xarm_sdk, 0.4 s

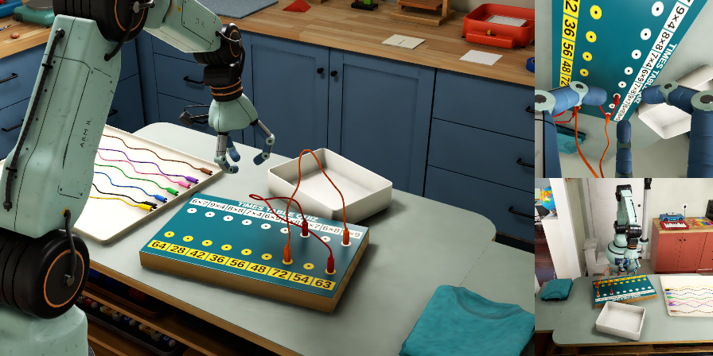R 505 38 995, 8 -13 -99, 100 5 7, 43, tips 0 -29 135, 26 15 137, -26 15 137. Base. Camera -496 -724 1669, 71 50 -49, 57 -82 -2
arm.set_servo_cartesian([505.0, 38.3, 995.0, 175.9, 7.8, 92.6])
arm.set_gripper_position(258)
arm.move_thumb(0.0, -29.1, 134.7)
arm.move_index(25.8, 15.0, 136.6)
arm.move_middle(-25.8, 14.8, 136.7)
base.move(0.0, 0.0, 0.0)

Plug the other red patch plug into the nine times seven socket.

arm.set_servo_cartesian([481.3, 89.6, 978.9, 179.1, 1.4, 99.8])
arm.set_gripper_position(416)
arm.move_thumb(0.0, -42.4, 144.9)
arm.move_index(36.7, 21.0, 145.6)
arm.move_middle(-36.8, 21.8, 145.7)
base.move(-0.1, 0.1, 0.0)
